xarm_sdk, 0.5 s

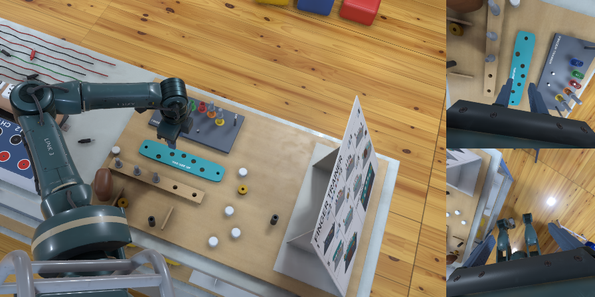R 335 -109 327, 0 0 -100, 0 -100 0, 110. L 302 523 125, 1 2 -100, 65 76 2, 32. Base. Camera 150 -115 1217, 21 45 -87, 95 -31 7
right.set_servo_cartesian([335.1, -108.9, 327.5, -179.9, 0.1, -0.1])
right.set_gripper_position(850)
left.set_servo_cartesian([302.2, 523.3, 125.2, 178.8, -0.4, 139.6])
left.set_gripper_position(251)
base.move(0.0, 0.0, 0.0)

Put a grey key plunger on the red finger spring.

right.set_servo_cartesian([335.1, -108.8, 327.6, -179.9, 0.1, -0.1])
left.set_servo_cartesian([231.4, 467.8, 99.3, 179.4, -0.3, 139.7])
base.move(0.0, -0.1, 0.0)
